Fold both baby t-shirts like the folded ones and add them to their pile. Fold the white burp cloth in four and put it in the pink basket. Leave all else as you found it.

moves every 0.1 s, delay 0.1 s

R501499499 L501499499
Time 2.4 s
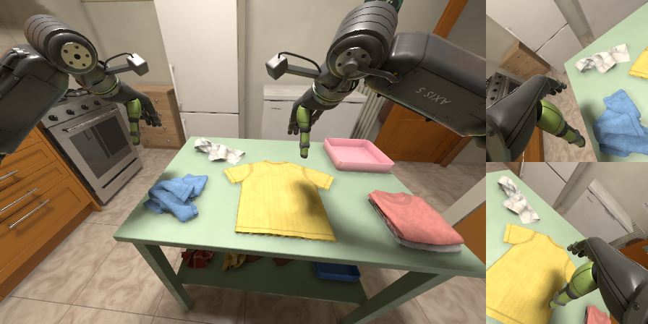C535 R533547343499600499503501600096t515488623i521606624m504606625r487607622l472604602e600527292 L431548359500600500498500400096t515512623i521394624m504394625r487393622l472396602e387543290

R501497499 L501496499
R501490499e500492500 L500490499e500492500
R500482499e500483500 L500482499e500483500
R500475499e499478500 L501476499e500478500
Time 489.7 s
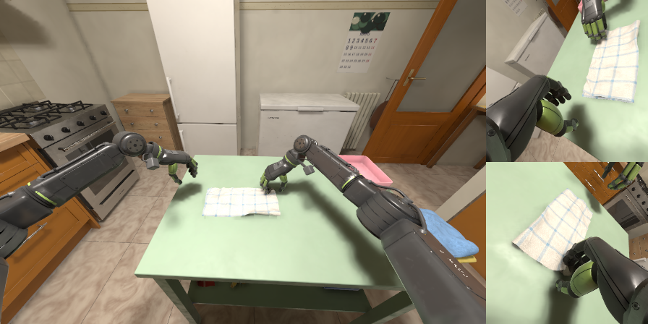C535 R532621372507600500400507497037t515521624i521572625m504572625r487573622l472575610e579575307 L445600369507600506426509434040t515481624i521426626m504425625r488425621l472423609e385566288

R518497501
R516494501
R513489501
R508484501e502488501
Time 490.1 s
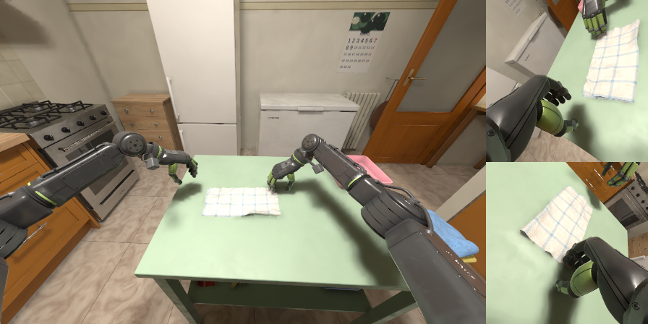C535 R539620374507600500400507497037t515521624i521572625m504572625r487573622l472575610e581573306 L445600369507600506426509434040t515481624i521426626m504425625r488425621l472423609e385566288

R504481500500501500500
R502480499500502501500
R501481498500502502500
R500481499500503502500
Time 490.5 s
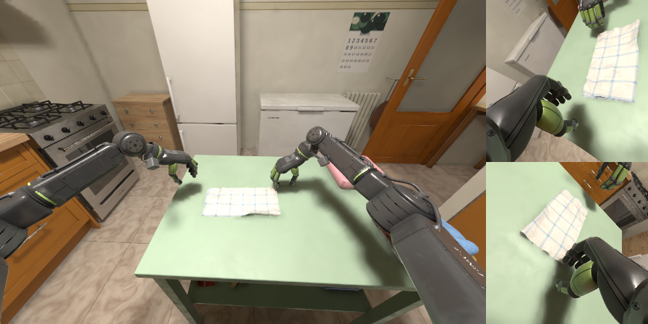C535 R541613374506600500400506499037t515521624i521572625m504572625r487573622l472575610e583569306 L445600369507600506426509434040t515481624i521426626m504425625r488425621l472423609e385566288

R499481499500503502500
R498481499500503502500
R498484498500502502500
R499489498
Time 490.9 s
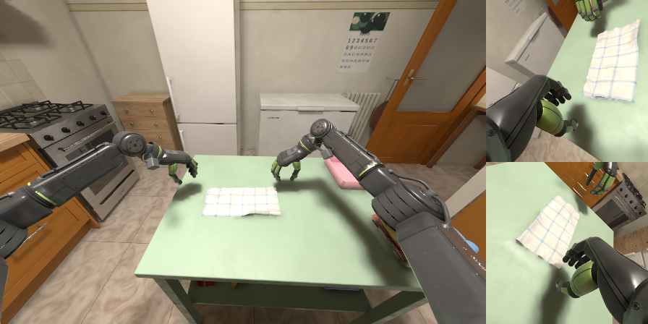C535 R541606374503600500400503503037t515521624i521572625m504572625r487573622l472575610e584567306 L445600369506600506426509434040t515481624i521426626m504425625r488425621l472423609e385566288

R500494499500501501500
hold
hold
hold
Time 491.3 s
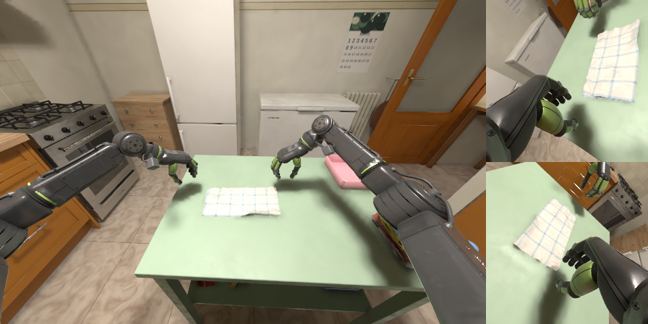C535 R540603374502600500400502504037t515521624i521572625m504572625r487573622l472575610e584566306 L445600369506600506426509434040t515481624i521426626m504425625r488425621l472423609e385566288

B502504500
B506514500
B511524500
B512526499
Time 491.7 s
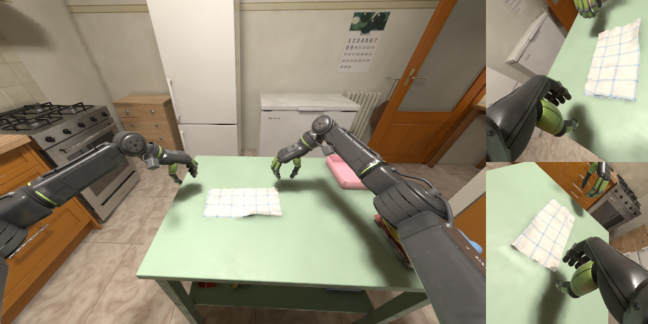C535 R540603375501600500400501504037t515521624i521572625m504572625r487573622l472575610e584566306 L445600369506600507426509434040t515481624i521426626m504425625r488425621l472423609e385566288

B508518500
hold
hold
R508498495
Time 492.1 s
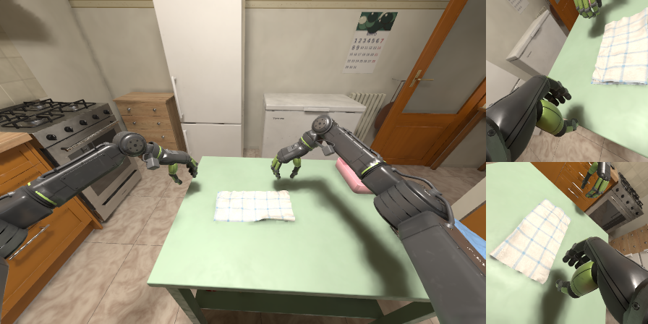C536 R541603374502600499400502504037t515521624i521572625m504572625r487573622l472575610e587566305 L446601368507600506426509434040t515481624i521426626m504425625r488425621l472423609e387566287

hold
L496502501499500500500
hold
hold
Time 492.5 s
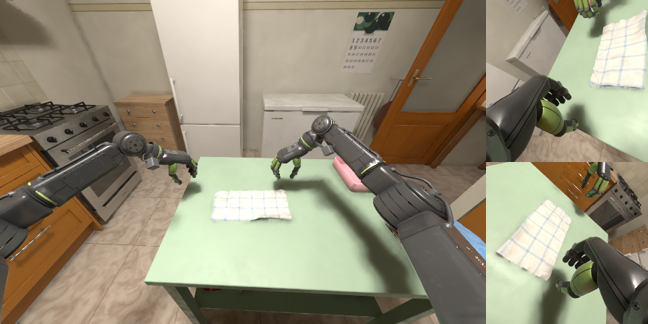C535 R540603374502600500400502504037t515521624i521572625m504572625r487573622l472575610e584566306 L445600369506600506426508434040t515481624i521426626m504425625r488425621l472423609e385566288

hold
hold
R500499498 L502499498t500498500i500502500m500501500r500501500l500502500
R495499498 L505500493500503500500t500496499i500503499r500502500
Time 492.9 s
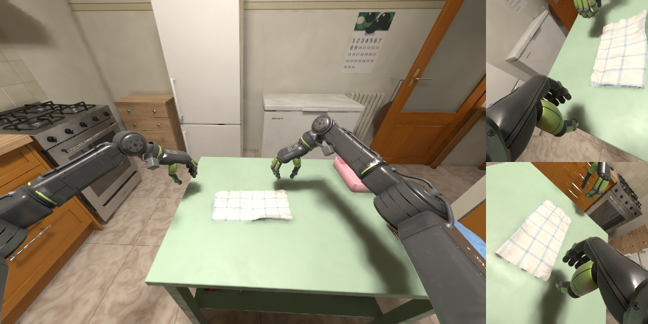C535 R540603374502600500400502504037t515521624i521572625m504572625r487573622l472575610e584566306 L445600369506600506426508434040t515481624i521426626m504425625r488425621l472423609e385566288

R488499497 L510500487499507501500t501489499i500506499m500503500
R480499496 L516500480499512502500t500496500i500502500m500501500
R474500495 L522501476499515502500t500502500i500499500m500501500
R469500495 L523503475499516502500
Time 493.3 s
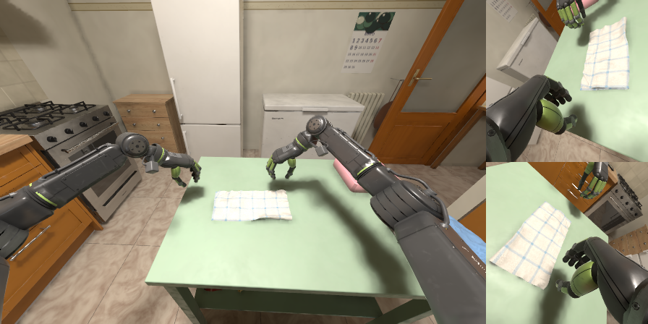C535 R534603373502600500400502504037t515521624i521572625m504572625r487573622l472575610e583567306 L450601362505600504418506444030t515474624i521430625m504428625r488427621l472425609e385567288

R468501495 L523503476499516502500t500504500i500498500
R466501495 L523503478499517502500
R466501496 L523504480499517502500
R464501496 L522505482499515501500
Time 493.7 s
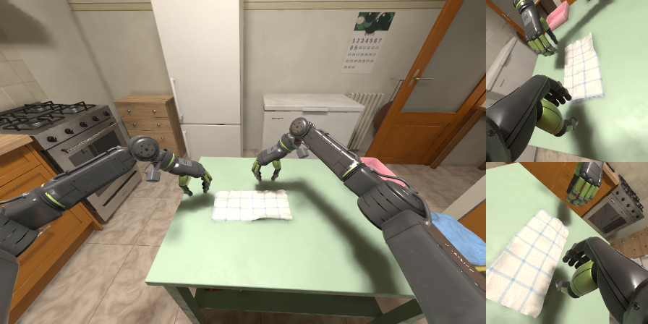C535 R520604371502600499400502504037t515521624i521572625m504572625r487573622l472575610e578568308 L460603353503600502406503466035t515478624i521428625m504428625r488427621l472425609e387568290

R462501496e478497506 L522505483499513501500
R459502496 L522505484499511502500
R458503496 L523506486500510502500
R458505496 L521507488500509502500e512502510
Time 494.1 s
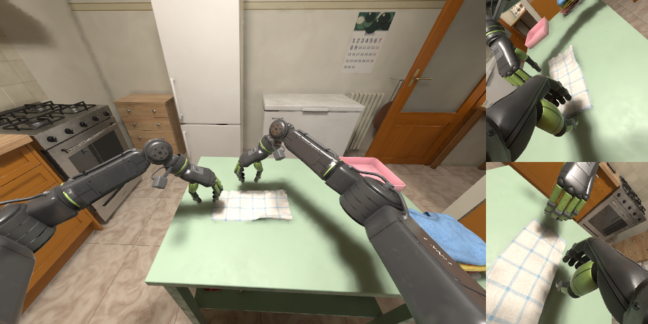C535 R502605370502600499400502504037t515521624i521572625m504572625r487573622l472575610e568568311 L469605346500600500401500484035t515478624i521428625m504428625r488427621l472425609e391570294

R459507496 L519509490500509501500e511501509
R459511496 L518511493500507501500
R463516496 L515515496500505501500
R473517497e476502498 L511514499
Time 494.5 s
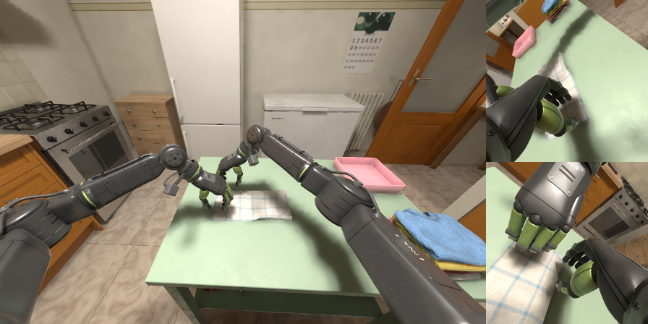C535 R484610369502600499400502504037t515521624i521572625m504572625r487573622l472575610e554568312 L477611343498600500400498496035t515478624i521428625m504428625r488427621l472425609e396571297

R483515497e485500499 L507511500500501500500
R494508498e493500500 L503506499
Re498500500
hold
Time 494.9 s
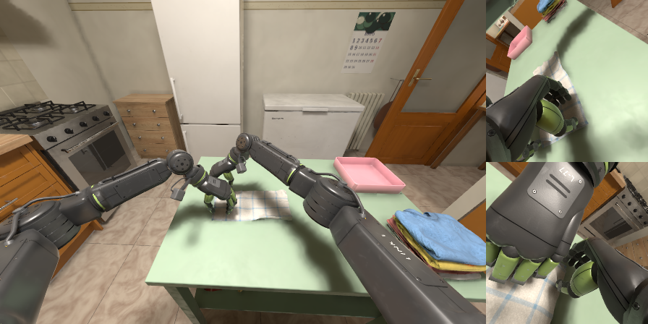C535 R478615368502600499400502504037t515521624i521572625m504572625r487573622l472575610e547569311 L479615343498600500400498497035t515478624i521428625m504428625r488427621l472425609e399573298

R501498499
hold
L501499499
R501502498 L501502499
R502507498 L501506499
R503511497 L501510499
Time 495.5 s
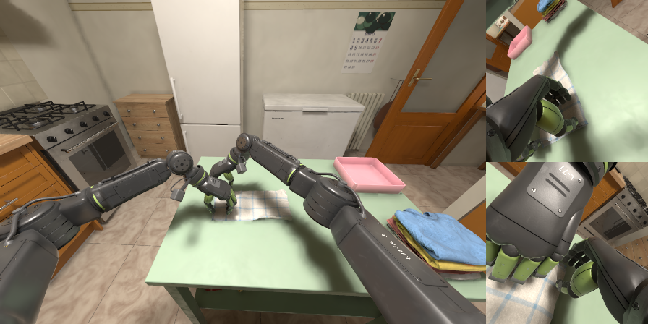C535 R478615368502600500400502505037t515521624i521572625m504572625r487573622l472575610e548569311 L479615343498600500400498497035t515478624i521428625m504428625r488427621l472425609e399574298

R504513497 L501512500
R504513497501499500500 L501513500
R503513497 L501513499
R503511498 L500511499500500500500
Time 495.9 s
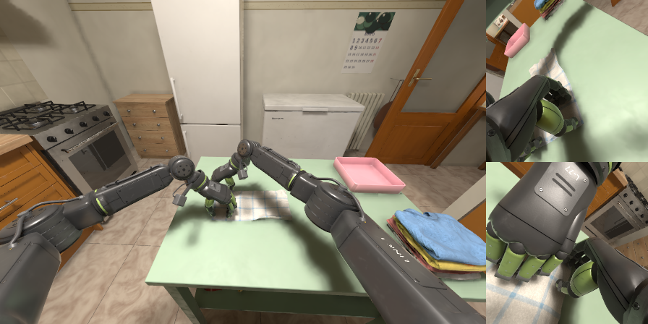C535 R479621368502600500400502504037t515521624i521572625m504572625r487573622l472575610e549572311 L479621343498600500400498497035t515478624i521428625m504428625r488427621l472425609e399576298

R503510498 L500509499
R503509498i500500501m500501501
R502507498 L499506500i500498501m500499501
R502506499t501500500 L499505500t500500501
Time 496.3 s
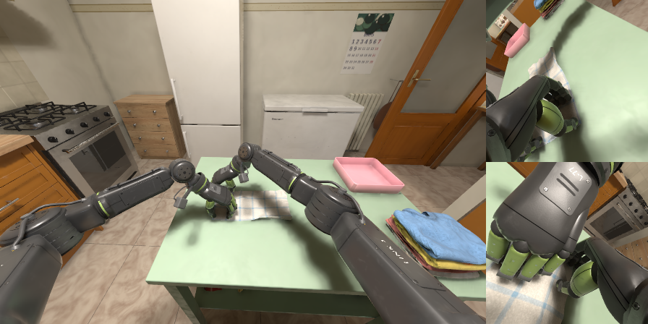C535 R479623369501600501400501504036t514521624i521572625m504572625r487573622l472575610e549574312 L479622344499600501400499497035t515479624i521429625m504429625r488427621l472425609e399578299

L500504499m500498501
R503505499
Ri501501500 L500504499i499497501
R502504499m500502501 L500503499
hold
R502504498
